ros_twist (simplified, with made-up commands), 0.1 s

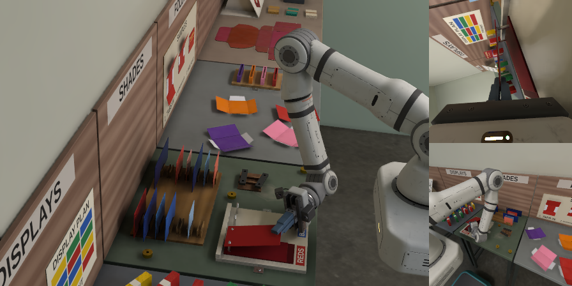R 408 84 69, 46 87 -16, -22 -6 -97, 2. Base. Camera 413 1366 1067, 11 -85 -51, -99 -16 5

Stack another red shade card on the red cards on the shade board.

twist: {linear: {x: 0.000, y: 0.000, z: 0.000}, angular: {x: 0.00, y: 0.00, z: 0.00}}
gripper: {position: 0.013}
cmd_vel: {linear: {x: 0.000, y: 0.000}, angular: {z: 0.00}}
